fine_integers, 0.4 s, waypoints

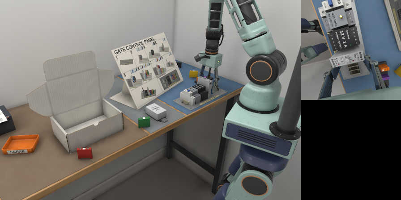R 313 -260 45, -1 0 -100, 96 -29 -1, 75. Base. Camera -66 886 617, 47 -73 -49, -84 -54 0
31292,-26038,4492,-25219,-18675,120,7455,0,0,0

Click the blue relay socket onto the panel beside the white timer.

31199,-26096,2829,-25344,-18623,59,6391,29,80,-6
